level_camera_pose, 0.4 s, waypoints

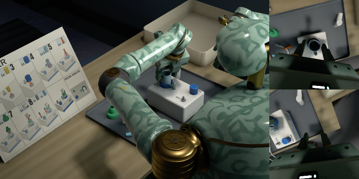R 288 903 1337, -21 94 27, 79 0 61, 40. L 89 927 1296, -14 94 32, 93 1 37, 54. Base. Camera 1053, -2 61 79, 100 2 0
R572726584479594527579500561040 L522732574486594532593501537054 B500500500

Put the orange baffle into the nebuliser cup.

L524727568486594532593501537054
